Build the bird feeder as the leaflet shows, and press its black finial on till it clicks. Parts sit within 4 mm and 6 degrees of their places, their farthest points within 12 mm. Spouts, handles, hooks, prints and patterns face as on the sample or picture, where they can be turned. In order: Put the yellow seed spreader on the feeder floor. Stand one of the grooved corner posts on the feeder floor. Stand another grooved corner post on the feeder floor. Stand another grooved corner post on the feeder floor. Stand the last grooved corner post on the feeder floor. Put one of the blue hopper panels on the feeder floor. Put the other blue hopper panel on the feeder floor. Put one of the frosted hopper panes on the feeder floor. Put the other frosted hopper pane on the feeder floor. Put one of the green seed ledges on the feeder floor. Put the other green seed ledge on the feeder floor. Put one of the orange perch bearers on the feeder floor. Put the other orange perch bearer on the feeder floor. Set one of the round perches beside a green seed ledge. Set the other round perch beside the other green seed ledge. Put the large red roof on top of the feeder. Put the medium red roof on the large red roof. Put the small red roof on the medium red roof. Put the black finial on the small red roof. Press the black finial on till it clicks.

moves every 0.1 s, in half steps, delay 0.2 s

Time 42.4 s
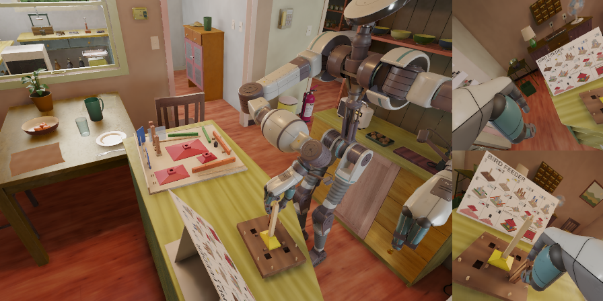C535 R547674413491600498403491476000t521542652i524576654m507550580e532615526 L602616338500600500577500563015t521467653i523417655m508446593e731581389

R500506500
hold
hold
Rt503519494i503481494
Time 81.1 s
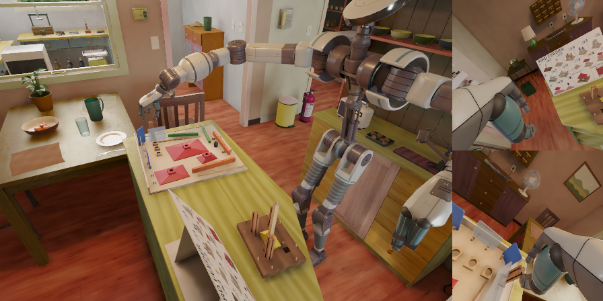C535 R398666572489598515405495468015t521533653i523583655m509554593e519591639 L602616338500600500577500563015t521467653i523417655m508446593e731581389

hold
hold
R501516498
R501530498
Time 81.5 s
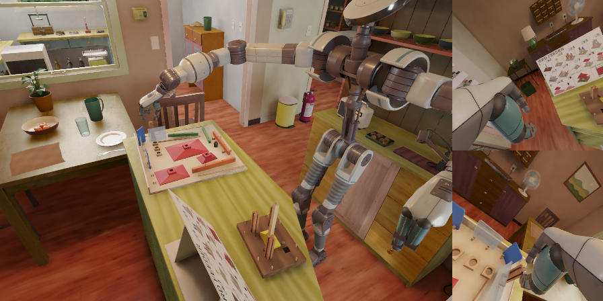C535 R398666572489598515405495468015t521533653i523583655m509554593e519591639 L602616338500600500577500563015t521467653i523417655m508446593e731581389

R501536498
R498528499
R500518500
hold
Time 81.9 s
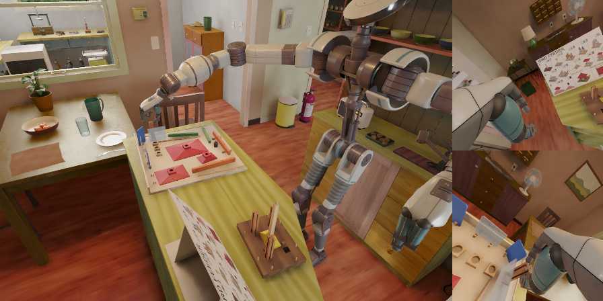C535 R398673571489598516405495468015t521533653i523583655m509554593e519594638 L602616338500600500577500563015t521467653i523417655m508446593e731581389

hold
hold
hold
hold
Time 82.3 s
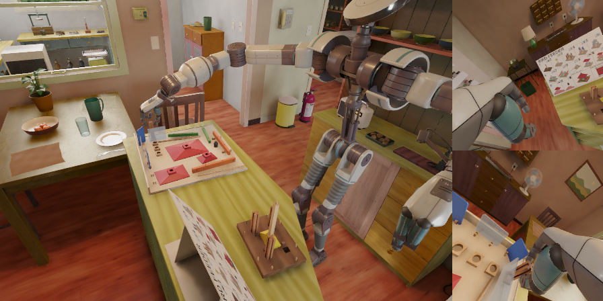C535 R399673571489598516405495468015t521533653i523583655m509554593e519595638 L602616338500600500577500563015t521467653i523417655m508446593e731581389

Rt500502500i500496500
Rt500504500i501494500
hold
Rt500503501i501494500
Rt500503500i501495500
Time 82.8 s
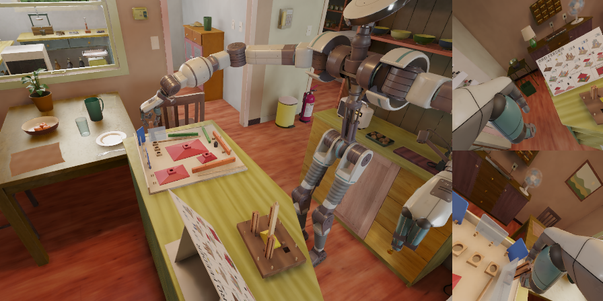C535 R399673571489598516405495468009t521537653i524578655m509554593e519595638 L602616338500600500577500563015t521467653i523417655m508446593e731581389

Rt500504500i500495500
Rt500504499i500496499
Rt501513496i502487495m500500497
Rt502522492i504478491m500499496
Rt503525491i505476490
